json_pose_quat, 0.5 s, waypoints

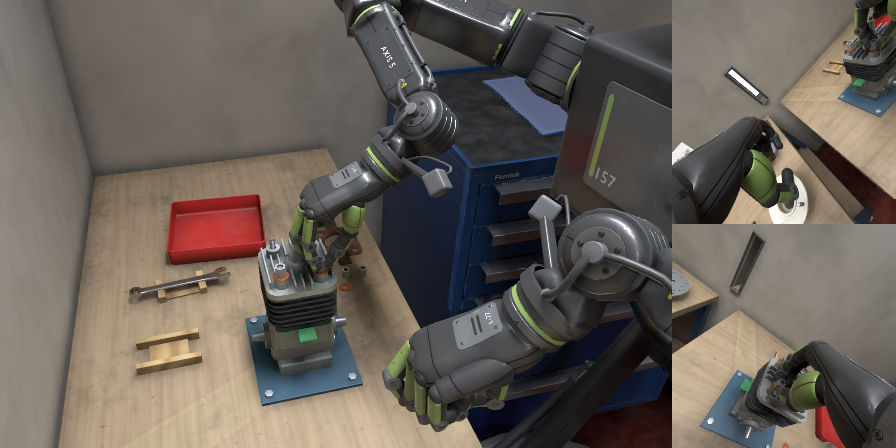R 446 -157 204, 18 -3 -98, 97 -14 19, 3, tips 15 38 124, 24 56 125, 5 56 125, -10 42 56, -22 41 51. L 434 136 233, 0 0 -100, -92 39 0, 18, tips 17 -23 106, 17 -70 108, 6 -44 74, -10 -40 66, -21 -39 60. Base. Camera 666 439 706, -31 -76 -57, -93 38 0
{"right": {"position": [0.446, -0.157, 0.204], "rotation": [0.070, 0.753, 0.652, 0.062], "gripper": 0.003, "thumb": [0.015, 0.038, 0.124], "index": [0.024, 0.056, 0.125], "middle": [0.005, 0.056, 0.125], "ring": [-0.010, 0.042, 0.056], "little": [-0.022, 0.041, 0.051]}, "left": {"position": [0.434, 0.136, 0.233], "rotation": [0.003, -0.553, 0.833, 0.000], "gripper": 0.018, "thumb": [0.017, -0.023, 0.106], "index": [0.017, -0.070, 0.108], "middle": [0.006, -0.044, 0.074], "ring": [-0.010, -0.040, 0.066], "little": [-0.021, -0.039, 0.060]}, "base": [0.000, 0.000, 0.000]}

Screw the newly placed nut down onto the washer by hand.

{"right": {"position": [0.449, -0.156, 0.204], "rotation": [0.105, 0.979, 0.174, 0.016], "gripper": 0.000, "thumb": [0.017, 0.052, 0.119], "index": [0.021, 0.048, 0.122], "middle": [0.005, 0.051, 0.122], "ring": [-0.011, 0.042, 0.056], "little": [-0.021, 0.041, 0.051]}, "left": {"position": [0.435, 0.137, 0.233], "rotation": [0.002, -0.553, 0.833, 0.000], "middle": [0.007, -0.044, 0.074]}}
